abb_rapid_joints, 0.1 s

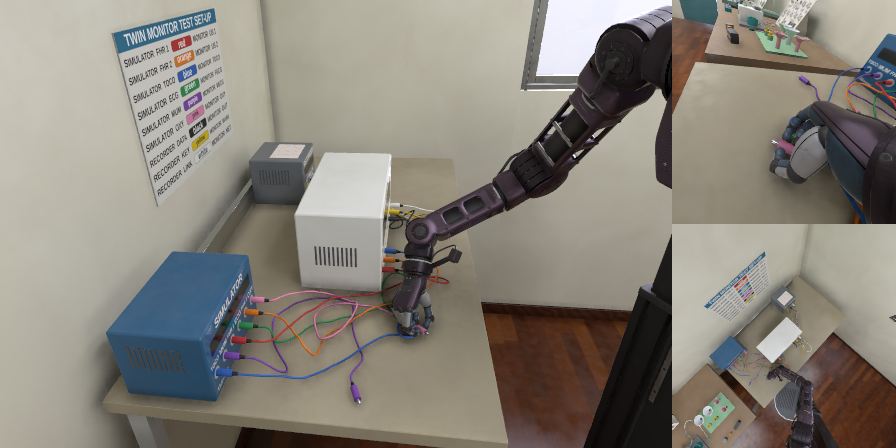R joints -13 34 4 73 88 -56 -54, 314 -290 4, -15 40 -90, 93 38 1, 6, tips 15 26 91, 15 52 91, 5 36 63, -9 34 55, -18 33 50. Torso joints 854. Base. Camera 716 310 666, -31 -81 -49, -93 37 -4
MoveAbsJ [-13.0,33.6,3.9,72.6,87.8,-55.5,-53.8], vmax, fine, tool0;
g_MoveTo 5.7;
Set_thumb [14.8,25.9,90.9];
Set_index [15.2,52.1,91.0];
Set_middle [5.2,36.3,62.5];
Set_ring [-8.5,33.5,55.0];
Set_little [-18.1,33.0,49.9];
Set_torso [853.8];
Set_base [0.0,0.0,0.0];

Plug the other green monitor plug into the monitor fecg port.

MoveAbsJ [-12.9,33.6,3.6,72.1,87.7,-56.0,-53.2], vmax, fine, tool0;
g_MoveTo 6.6;
Set_thumb [14.7,25.9,91.0];
Set_index [14.5,53.7,91.6];
Set_middle [5.2,36.3,62.7];
Set_ring [-8.3,33.8,56.1];
Set_little [-17.9,33.0,50.1];
